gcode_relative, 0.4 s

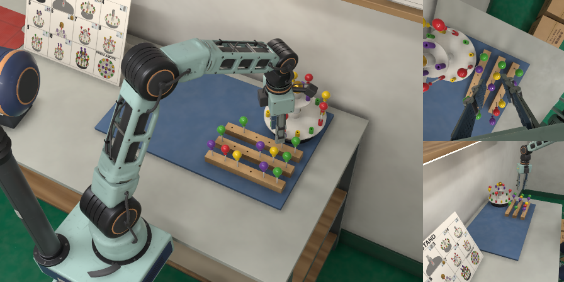R 488 -206 179, 4 0 -100, -77 -63 -3, 39. Base. Camera -441 -613 1421, 51 35 -78, 50 -87 -6

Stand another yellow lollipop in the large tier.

G91 G1 X-7.9 Y2.1 Z-20.0 A-0.1 B1.4 C-3.9 S39.2
